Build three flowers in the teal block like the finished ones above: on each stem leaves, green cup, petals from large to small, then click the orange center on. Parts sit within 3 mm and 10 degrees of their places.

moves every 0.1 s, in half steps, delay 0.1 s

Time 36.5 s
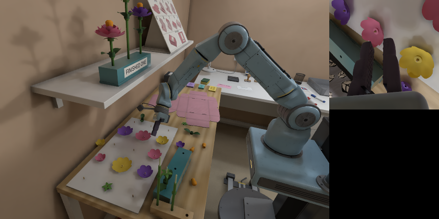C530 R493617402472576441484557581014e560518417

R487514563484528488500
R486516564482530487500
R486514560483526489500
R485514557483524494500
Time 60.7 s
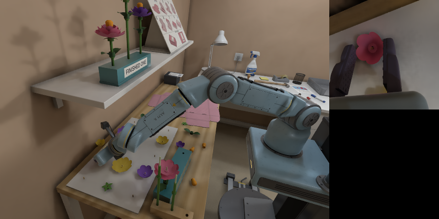C530 R446628381437571531547502589036e544548382

R499472502
R500478500
R500494500
hold
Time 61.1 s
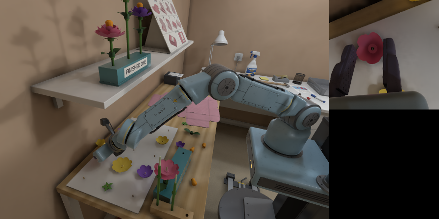C530 R446624381437571531547502588036e545546383

hold
R502490496500498500500
R505480494501496498500
R513472487501490498500
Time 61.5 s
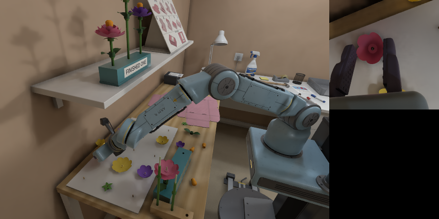C530 R446623381437571531546502589036e545545383

R522468478500482500500
R528468469500474500500
R531472464501468498500
R532478462501466498500
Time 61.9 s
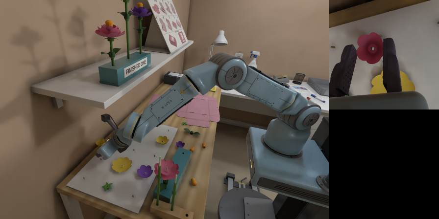C530 R450616377433571523534501594036e549536383

R535476461501466498500
R537478460501466498500
R537480460501464498500
R537480462501464498500
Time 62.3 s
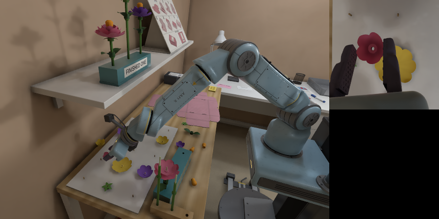C530 R458611368430572506508500600036e555525384

R537478462501466498500e522466515
R537476462500464500500e518468527
R533472465500464500500e517470529
R533470469500464500500e520472523
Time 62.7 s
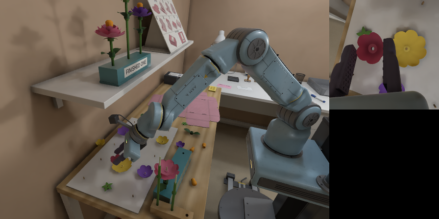C530 R466606359432572487481499598036e560518387

R533468469500466500500e522474518
R535468470499466502500e521472517
R537466474501464503500e522472520
R541466476501464503500e523474525
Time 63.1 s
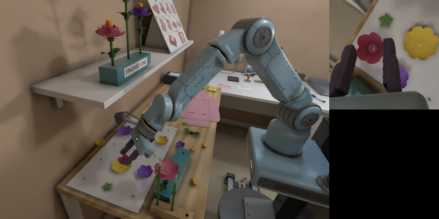C530 R473599353437571470456499590036e564512391

R545466477499464502500e524474528
R550468480498464504500e524474528
R554468480498464504500e524474528
R554472480498466504500e522478527
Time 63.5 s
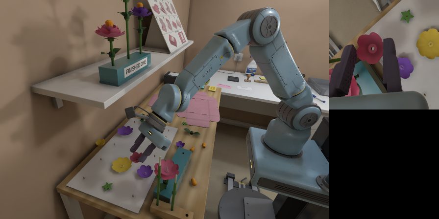C530 R484591348445570453433497574036e570506397

R555478483496466503500e522482524
R554482486496468503500e519484520
R548490488499472502500e513488518
R542500487499478502500e506494514
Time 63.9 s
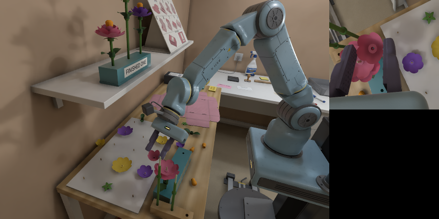C530 R496586344457567440417496555036e575501402

R536512491500484500500e500500513
R521516495500492500500e495504511
R508516497498496499500
R503510499
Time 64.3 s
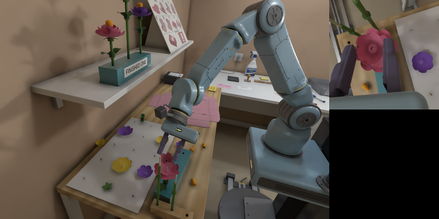C530 R503588342464567435410495544036e575501405

hold
hold
R499506502
R501514503496502498500
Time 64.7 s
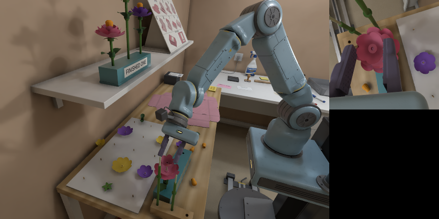C530 R504589342465567434410496543036e574502406

R501514503
R499512502
R500512500
R500512500
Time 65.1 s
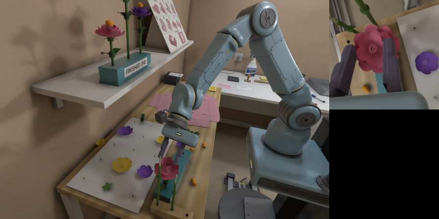C530 R504591342465566433410497544036e572503408

R500508500
R500506500
R497508501
R497508501
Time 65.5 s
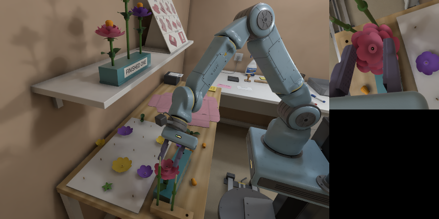C530 R504593342465566433410497544036e571505409

hold
hold
hold
R500500500500500500503
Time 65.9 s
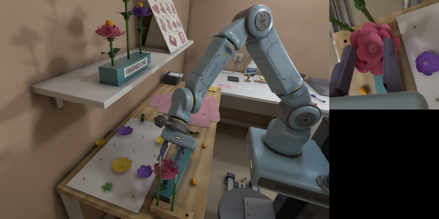C530 R503594342465566433410497544036e570505409

hold
R500500500500500500509
hold
hold
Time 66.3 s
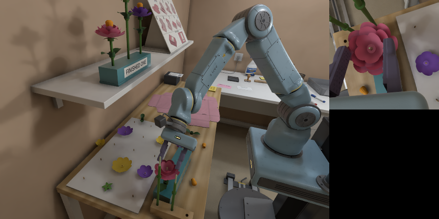C530 R503594342465566433410497544047e570505409

hold
R501496503
R500492509
R503486517
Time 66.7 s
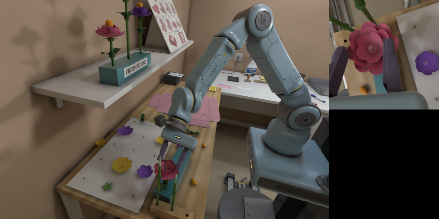C530 R503594343465566433410497544047e570505409

R508478524
R515480532503500499500
R521490539506502496500
R525504548512502493477
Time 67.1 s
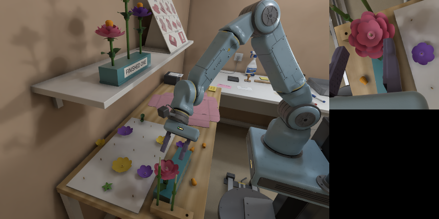C530 R506590349465567434410497544047e575501410

R531514560521502488500
R536522567528504485500
R542530572530506484500
R543536575531506482500
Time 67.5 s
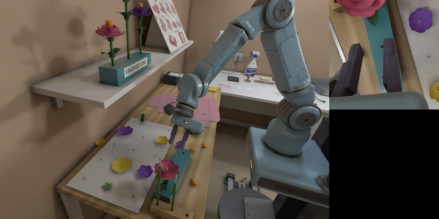C530 R513594362470580447411498546024e582496407

R542540572532506480500
R541544567532504480500
R541548562532504480500
R538552559532506480500
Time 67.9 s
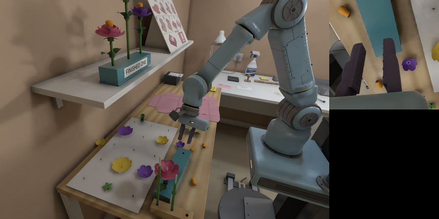C530 R522603378481593468413499549024e585494400

R541556558532506480500
R536554554530504479500
R532552549529502481500
R527552540526502484500
